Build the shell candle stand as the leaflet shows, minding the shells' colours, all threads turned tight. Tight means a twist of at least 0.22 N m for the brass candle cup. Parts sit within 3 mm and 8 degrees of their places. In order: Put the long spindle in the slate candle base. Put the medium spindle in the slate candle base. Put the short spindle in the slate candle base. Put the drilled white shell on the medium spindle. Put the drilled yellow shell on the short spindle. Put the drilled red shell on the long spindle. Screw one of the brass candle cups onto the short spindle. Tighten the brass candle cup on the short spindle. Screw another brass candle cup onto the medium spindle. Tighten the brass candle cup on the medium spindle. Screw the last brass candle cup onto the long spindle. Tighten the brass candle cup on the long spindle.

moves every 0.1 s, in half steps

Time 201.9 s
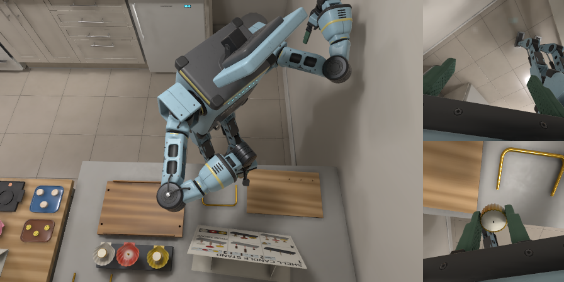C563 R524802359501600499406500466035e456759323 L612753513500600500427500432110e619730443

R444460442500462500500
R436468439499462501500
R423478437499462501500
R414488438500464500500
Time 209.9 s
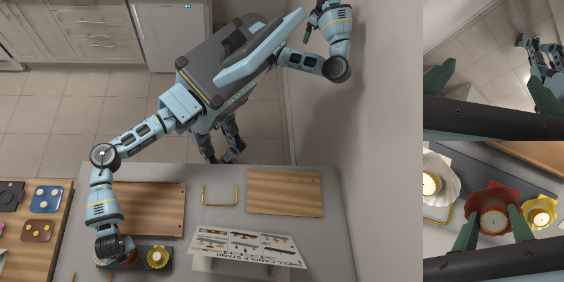C563 R410806280501600500585500553043e397747356 L612753513500600500427500432110e619730443

R500498500500492500500
R500500500500454500500
R500500500500414500500
R500500500500394500500
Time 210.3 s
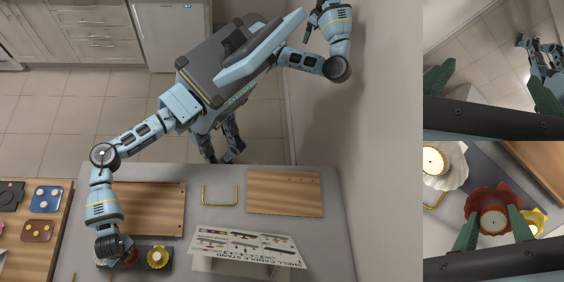C563 R410806280501600500555500583043e396746356 L612753513500600500427500432110e619730443

R500500500500390500500
R500500500500390500500e500502500
R500500500500392500500
R500500500500390500500
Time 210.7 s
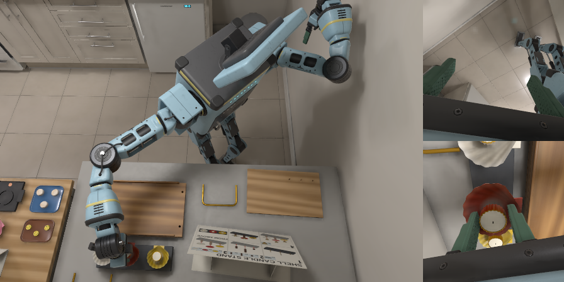C563 R410806280501600500477500597043e397746356 L612753513500600500427500432110e619730443

R500500500500390500500
R500500500500392500500e499506501
R501500499500392500500
R501500499500390500500
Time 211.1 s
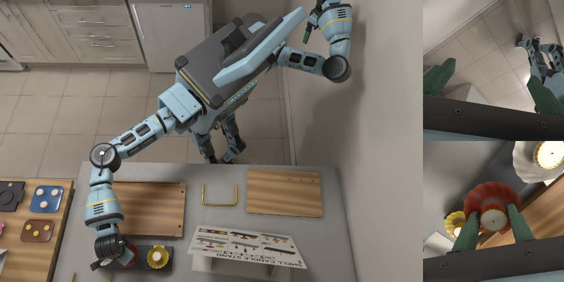C563 R410806280501600500419501559043e396747356 L612753513500600500427500432110e618730443

R500502500500390500500
R500498500499390499500
R499498501500392500500e499504501
R500500500500392500500
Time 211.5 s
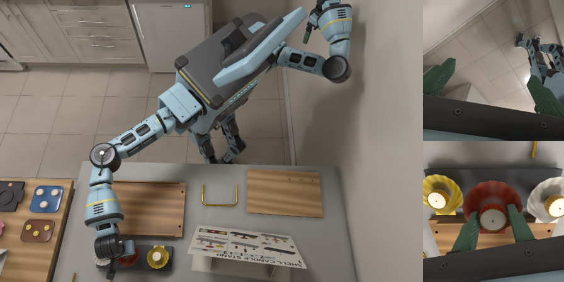C563 R410806280501600500404501472043e396747356 L612753513500600500427500432110e618730443

R501500499500390500500
R500500500500392500500
R500500500500390500500
R500500500500390500500e500504500
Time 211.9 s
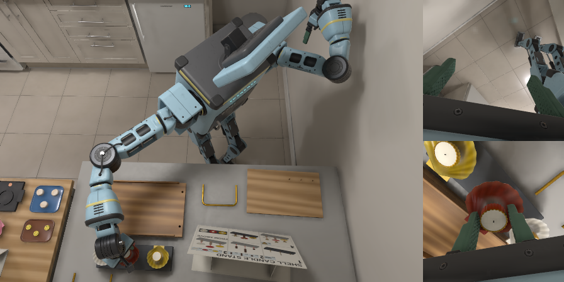C563 R410806280501600500454500411043e397746356 L612753513500600500427500432110e618730443

R500500500500390500500
R500500500500390500500
R499500501500390500500
R500500500500390500500e500506497
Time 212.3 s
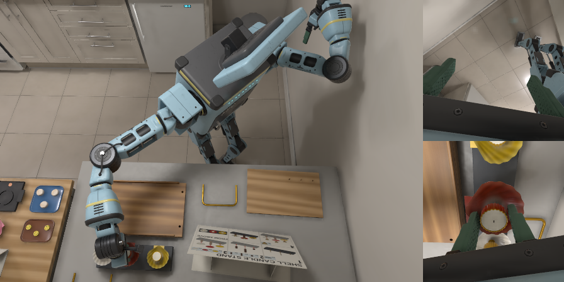C563 R410806280500600500533500406043e396747356 L612753513500600500427500432110e619730443

R500500500500390500500
R500500500500392500500
R500500500500390500500
R500500500500390500500
